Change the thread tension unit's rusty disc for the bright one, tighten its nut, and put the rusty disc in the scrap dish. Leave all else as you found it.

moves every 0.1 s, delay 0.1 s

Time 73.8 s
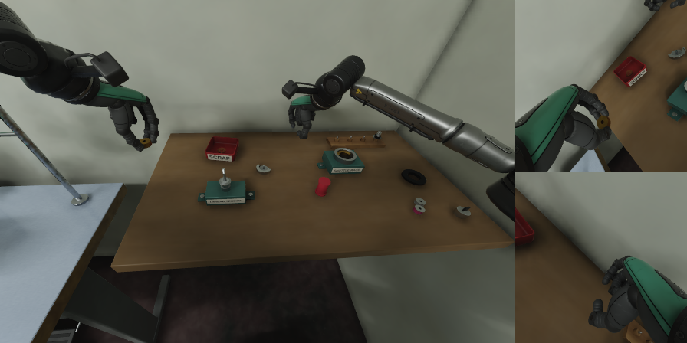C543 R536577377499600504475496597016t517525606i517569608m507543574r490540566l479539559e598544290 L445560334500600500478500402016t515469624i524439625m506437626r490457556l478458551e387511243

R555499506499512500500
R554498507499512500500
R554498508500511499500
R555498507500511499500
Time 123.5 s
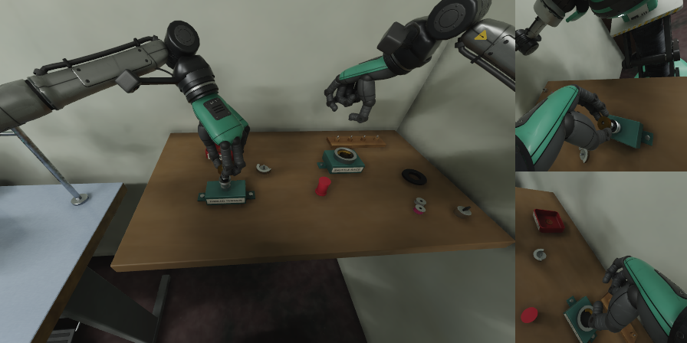C543 R553553354500600500447500585021t517522607i517572607m507544574r490540566l479539560e616537274 L486568324501600500427501568018t515471624i524439625m506438625r490458556l478458551e420530279

L500501499500456501500t500501500i500497500m500497500e462496480
L499499499501445500500t500504499i500494500m500493500r500501501l500501501
L499498499501442500500i500494501r500503503l501502504
L501499499501444499500r500502506l500501503e467484473
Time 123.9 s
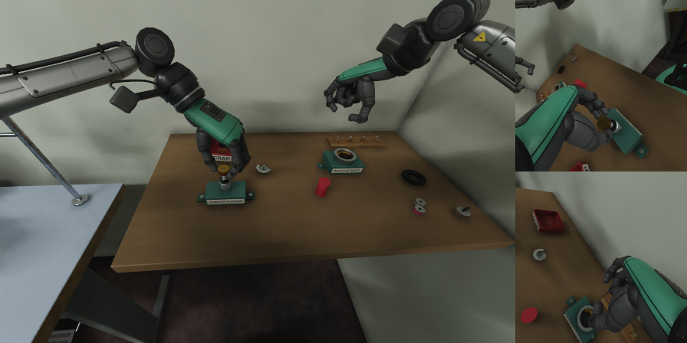C543 R553553354500600500447500585021t517522607i517572607m507544574r490540566l479539560e616537275 L487569324499600500401499512026t515475624i524434625m506433625r490458557l478458551e408529273

L501499500501448499500t500501500i500497500l501502505e477473476
L501499500501451499500i500499500r500500503l500500503
L500498500501453500500i500499500r500500502l500500503e497468488
L500500499501453500500r500500502l500500502
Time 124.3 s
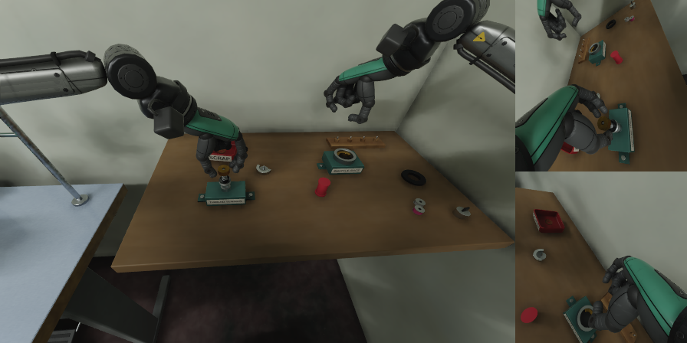C543 R553553354500600500447500585021t517522607i517572607m507544574r490540566l479539560e616537275 L487569324500600500419500442031t514477624i524431625m506430625r490460562l478460556e398520263

L501499500501452500500r500500502e513469500
L501499501501452499500r500500502
L501499501501449500500r500500502l501500501e529474512
L500499501500444500500
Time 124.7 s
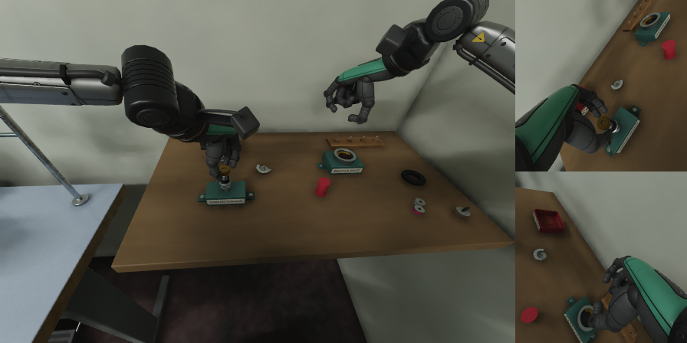C543 R553553354500600500447500585021t517522607i517572607m507544574r490540566l479539560e616537275 L487569324500600500474500403031t514476624i524430625m506430625r490460565l478460558e403509263

L501499501500442500500e549480521
L501499501500442500500l500501501
L500499500500442501500e553493520
L500499499500443501500
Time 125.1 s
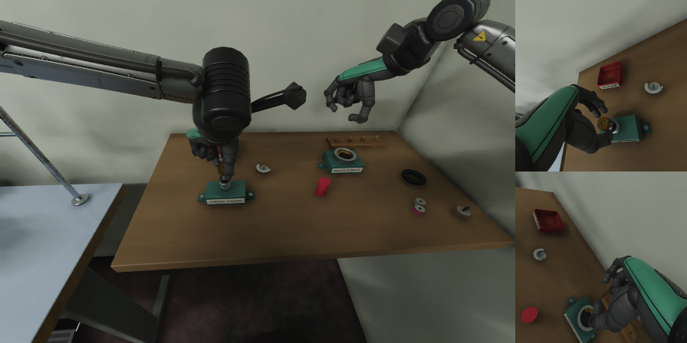C543 R553553354500600500447500585021t517522607i517572607m507544574r490540566l479539560e616537275 L487568325501600500553500415031t514476624i524430625m506430625r490460566l479461559e420501271

L500500499500460501500
L501500499499482501500
hold
hold
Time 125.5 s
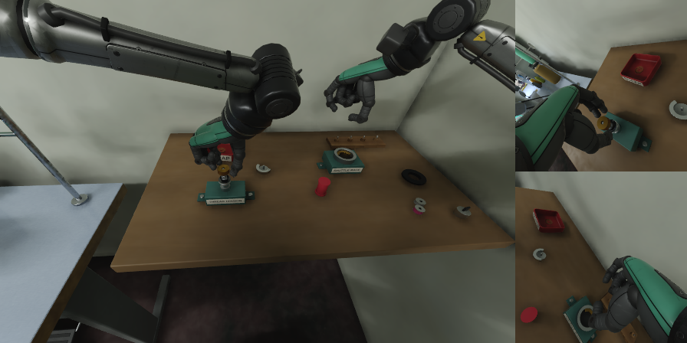C543 R553553354500600500447500585021t517522607i517572607m507544574r490540566l479539560e616537274 L487568325500600500585500448031t514476624i524430625m506430625r490460566l479461560e434501276

L500500499500501500500t501499500i500501500m500502500
Lt501496500i500505500m500505500
L500500499
L500500499500501500500t500496500i500505500m500505500
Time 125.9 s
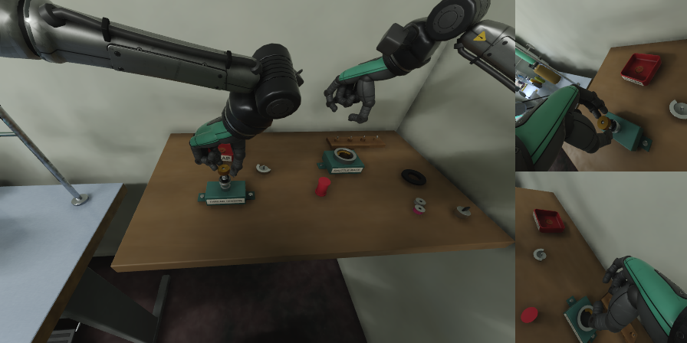C543 R553553354500600500447500585021t517522607i517572607m507544574r490540566l479539560e616537275 L487568325500600500585500447026t515474624i524433625m506433625r490460566l479461560e434501276

Lt500497500i500505500m500505500
L500500500500504500500t500497500i500505500m500501500
L500500500499521500500t500497500i500505500e485496494
L500500499499539500500t500497501i500501500
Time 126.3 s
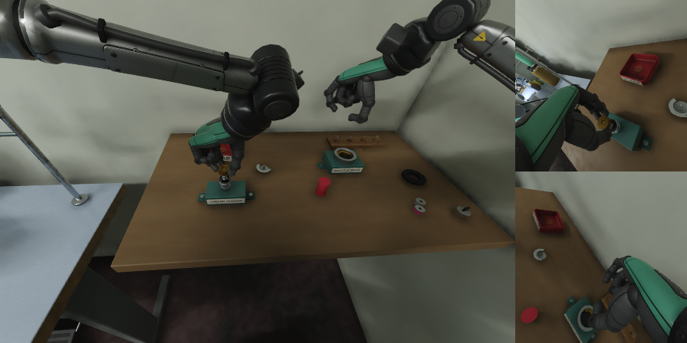C543 R553553354500600500447500585021t517522607i517572607m507544574r490540566l479539560e616537275 L487568324500600500582500443019t515471624i524438626m506436626r490460566l479461560e433501276

L500499499500549500500t500496499i499503499m500505499
L500500499500551500500t501485495i498508497m500510496r500499498l500499498e456503482
L500500499499551500500t502476490i497514495m499514494r500500497l501500497
L500500498499551500500t502474490i498514495m499514494
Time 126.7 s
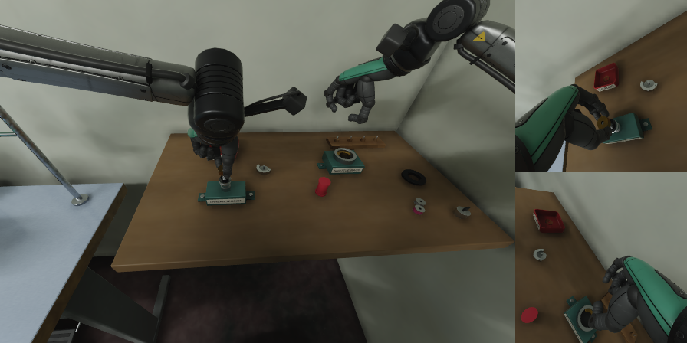C543 R553553354500600500447500585021t517522607i517572607m507544574r490540566l479539560e616537275 L487568324500600500526500403016t516469624i524439625m506437625r490460565l479461559e419501270

L500500499500551500500t502474490i498514495r500500497l501499497e460520482
L499500499500551500500m500514494r500500497l501500497
L499500499499549499500
L499500500499547499500t501475490r500500497l500500498e484523496
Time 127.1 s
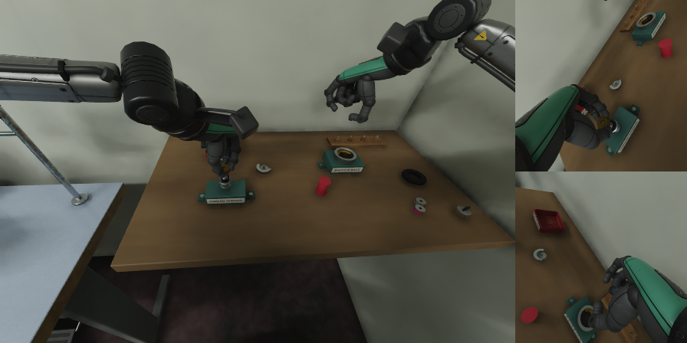C543 R553553354500600500447500585021t517522607i517572607m507544574r490540566l479539560e616537275 L487568324499600500462500407014t517468624i524441625m505438625r490460561l479460555e403508263

L500500500499546500500
L500500500500546500500t499475490r500499497l500500498e498533509
L499501500499548500500
L499501500499550500500t496475490r499499498l500499498
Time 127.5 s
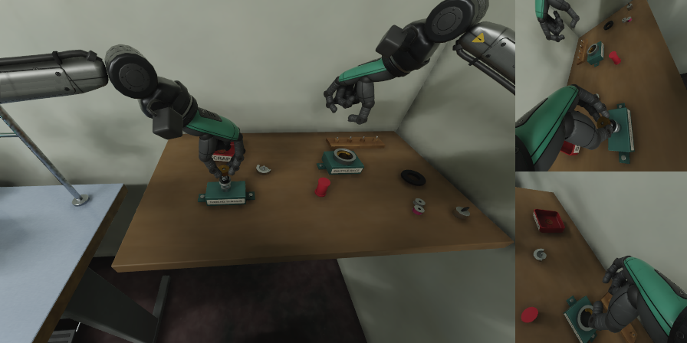C543 R553553354500600500447500585021t517522607i517572607m507544574r490540566l479539560e616537275 L487569324499600500413499451013t519468624i524441625m505439625r491460559l479460553e399520264

L500500500500539499500
L500500499500520499500
Lt493475490m501511496r500498499l500499499
L500500500
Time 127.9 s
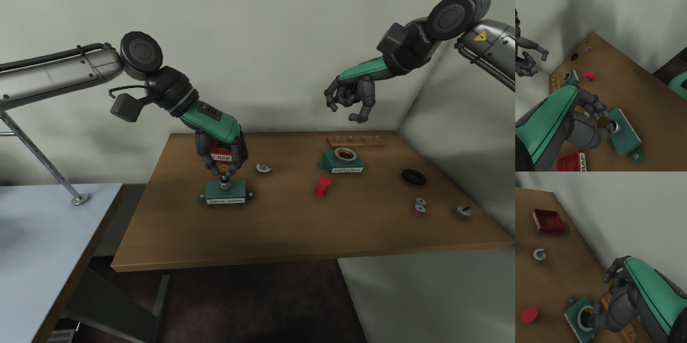C543 R553553354500600500447500585021t517522607i517572607m507544574r490540566l479539560e616537275 L487568324501600500400501501012t521467624i524442625m505440625r490459557l479459551e403528269

Lt495477491i498510496m501511495
Lt496489496i499505498m500506497r500501500
L500500500500499501500t501500500i500499500m499501499l500501501
Lt500501500i500499500m499499500
Lt500501500i500498500m500498500
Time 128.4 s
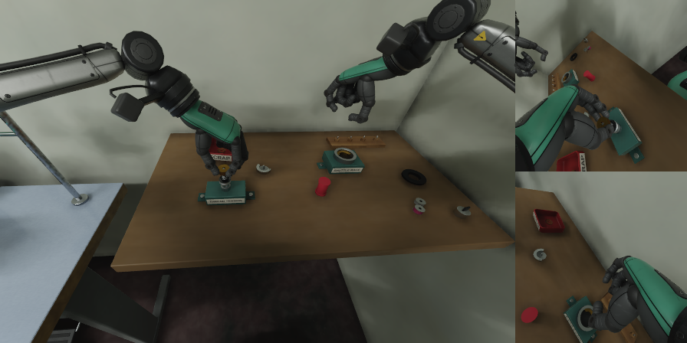C543 R553553354500600500447500585021t517522607i517572607m507544574r490540566l479539560e616537275 L487568324500600500400500501013t521468624i524442625m505439625r490458556l478459551e404528269

L500496500t499502500i500498500m500498500
L500490500t499503500i500497500m500497500
L498482499500499500500t496510500i500490500m500491500r500500503l501501503
L496476497500498500500t495515500i500484500m501486500r500501503e496489495
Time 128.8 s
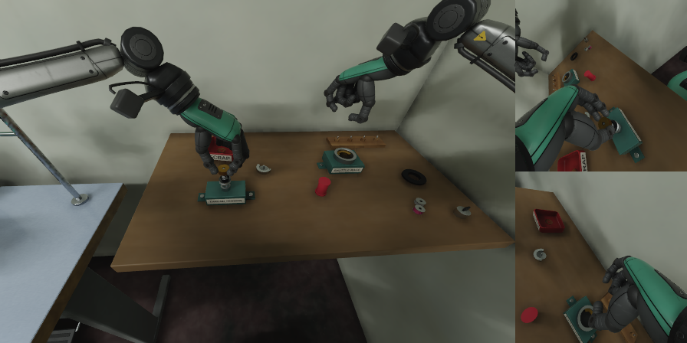C543 R553553354500600500447500585021t517522607i517572607m507544574r490540566l479539560e616537275 L487566324500600500400500500018t522471624i524438625m505436625r490459556l478460551e404527269

L492474495500493500500t495517500i499481500m501482500r500501507e492485491
L489476494500488500500t497518500i499481500m501482500l500500505e487486486
L487478492500484500500t498512500r500500503e484489483
L485479490500482500500i500493500m501493500r500500502e482487479
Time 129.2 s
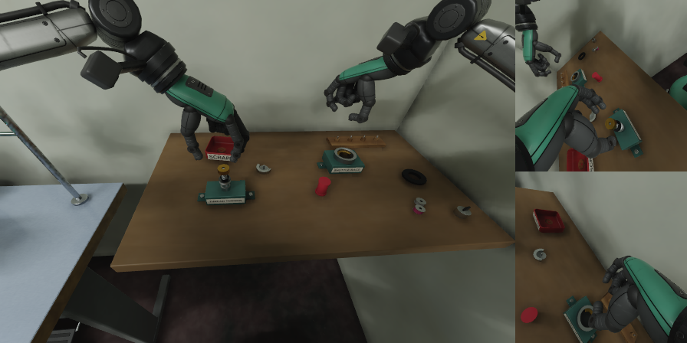C543 R553553354500600500447500585021t517522607i517572607m507544574r490540566l479539560e616537274 L484557322500600500400500490056t516489624i524418625m505417625r490460562l479461555e401522266

L484480490500482500500r500500502l500500502
L485481491500484500500
L488486493500488500500r500500502
L492491496500492500500
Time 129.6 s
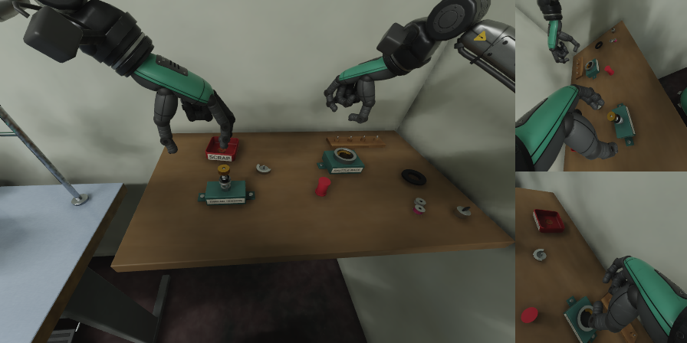C543 R553553354500600500447500585021t517522607i517572607m507544574r490540566l479539560e616537275 L477548318500600500406500466070t515496624i524411625m506411625r490460565l478461559e394517257

L496495498500496500500l501500500
hold
hold
L500499500500500500500
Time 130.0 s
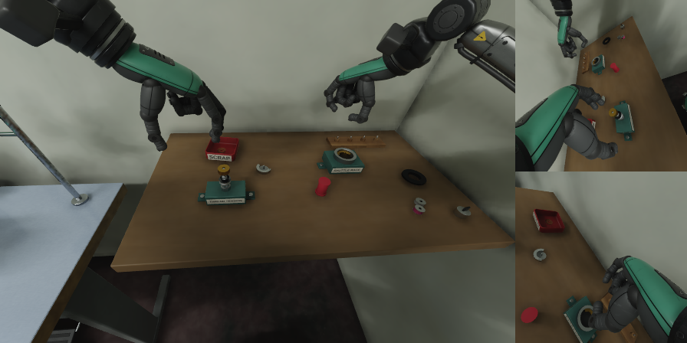C543 R553553354500600500447500585021t517522607i517572607m507544574r490540566l479539560e616537275 L475546317500600500409500459070t515496624i524411625m506411625r490460566l479461559e392516254

hold
hold
hold
hold
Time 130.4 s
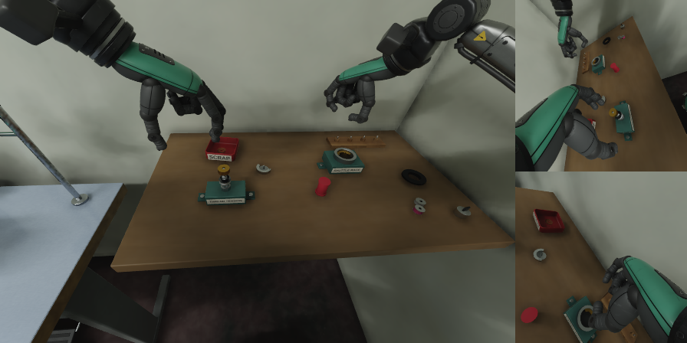C543 R553553354500600500447500585021t517522607i517572607m507544574r490540566l479539560e616537275 L475546317500600500409500459070t515496624i524411625m506411625r490460566l479461559e392516255

hold
hold
hold
hold
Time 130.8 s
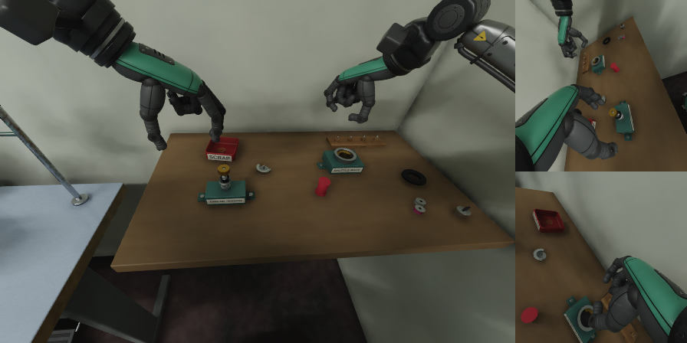C543 R553553354500600500447500585021t517522607i517572607m507544574r490540566l479539560e616537275 L475546317500600500409500459070t515496624i524411625m506411625r490460566l479461559e392516255

done
